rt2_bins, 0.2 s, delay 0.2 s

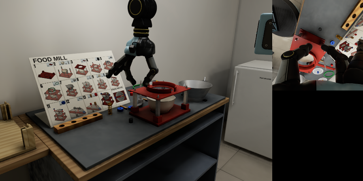R 565 15 188, 5 0 -100, 99 12 5, 28, tips 0 -30 175, 30 123 158, 0 22 177, -30 122 159. Base. Camera 175 722 393, 47 -83 -29, -87 -50 0

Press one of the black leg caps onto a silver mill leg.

0 131 136 114 128 127 109 204 128 128 128 128 128 128 128 128 128 128 128 128 128 128 128
